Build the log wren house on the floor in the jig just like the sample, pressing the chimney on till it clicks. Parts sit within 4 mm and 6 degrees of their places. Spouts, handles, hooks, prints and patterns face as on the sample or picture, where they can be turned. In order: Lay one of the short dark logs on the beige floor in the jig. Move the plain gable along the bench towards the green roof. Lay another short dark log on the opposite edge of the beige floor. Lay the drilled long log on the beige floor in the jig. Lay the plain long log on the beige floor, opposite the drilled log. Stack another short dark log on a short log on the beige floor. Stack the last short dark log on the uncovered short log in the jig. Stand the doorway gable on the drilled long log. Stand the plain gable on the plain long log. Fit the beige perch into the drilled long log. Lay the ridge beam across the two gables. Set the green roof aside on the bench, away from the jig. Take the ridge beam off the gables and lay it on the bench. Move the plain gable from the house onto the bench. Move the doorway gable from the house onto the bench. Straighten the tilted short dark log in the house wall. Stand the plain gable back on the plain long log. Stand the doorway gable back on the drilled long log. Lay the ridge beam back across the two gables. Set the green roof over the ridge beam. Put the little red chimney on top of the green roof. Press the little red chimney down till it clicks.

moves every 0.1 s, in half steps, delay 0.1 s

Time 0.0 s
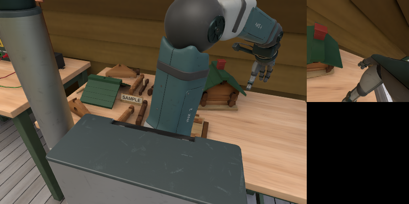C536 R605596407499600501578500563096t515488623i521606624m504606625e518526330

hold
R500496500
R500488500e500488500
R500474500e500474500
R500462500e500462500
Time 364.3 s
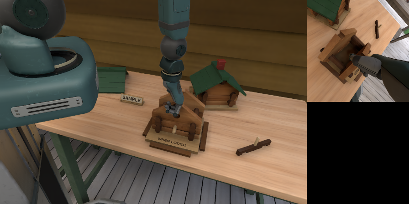C536 R510608384443580519576560475000t570573586i522557585m505558590e501464369

R500412500t501500500
R500430500t502500500
R500454500t503500500
R500478500
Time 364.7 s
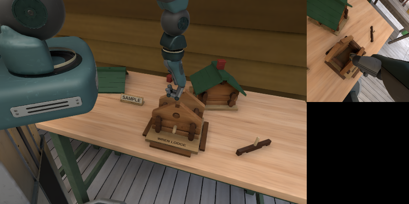C536 R510591384443580519576560475000t571573586i522557585m505558590e488451362

hold
hold
hold
Rt498509498i500510512m500511512
Rt492520495m500512512
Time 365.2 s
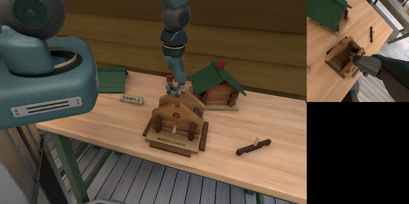C536 R510590384443580519576560475000t573574586i522557586m505558591e486449361

Rt493518495i500510509m500511510
Rt495512495i500505504m500506505
Rt497505497
Rt497504499m500501501
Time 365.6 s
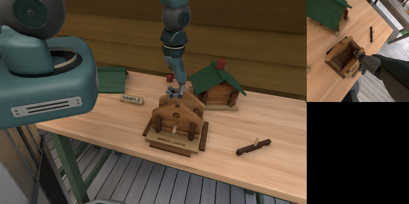C536 R510590384443580519576560475000t567593581i522569599m505571604e486449361

hold
hold
Rt502492505m499491503
Rt501493504m500488492
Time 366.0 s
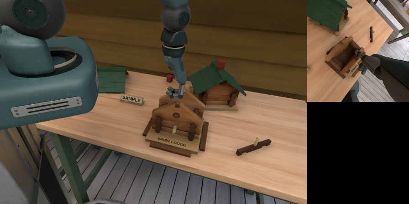C536 R510590384443580519576560475000t565596581i522569599m505571605e486449361

Rt504491504m500488492
Rt511487504m501489490
Rt514484504m500491490
Rt513484503m500492490
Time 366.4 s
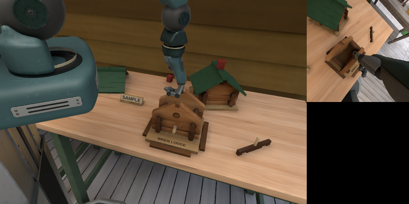C536 R510590384443580519576560475000t570585586i522569599m505557597e486449361

Rt511484502m500493489
Rt511483501m500494489
Rt510482501m500495489
Rt510482500m500497489
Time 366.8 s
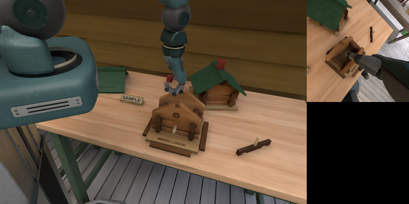C536 R510590384443580519576560475000t587562590i522569599m505546581e486449361

Rt509482498m500498489
Rt507483498m500497491
R502498500t506485498m500496493
R514496497500504500500t505485498m500497495
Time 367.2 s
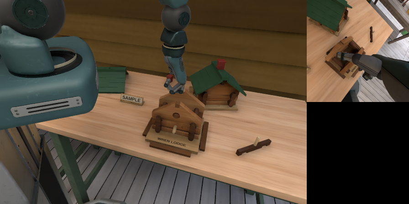C536 R510590384443580519576560475001t598540588i522569599m505543568e486449361

R532496493500510500500t503487498
R561498487500520500500t502489498
R587502484500528500500t501489498
R603514481500534500500t501488498
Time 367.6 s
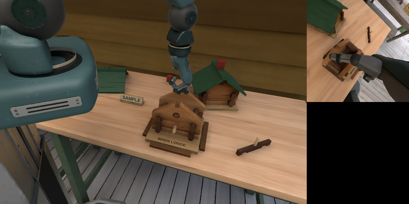C536 R519589382445580525573560467016t602524586i522569599m505540564e491451359

R609526481500536500500t500491500
R611536481500536500500t499495501
R609540479500536498500t497498502
R607540479500536498500t488490512
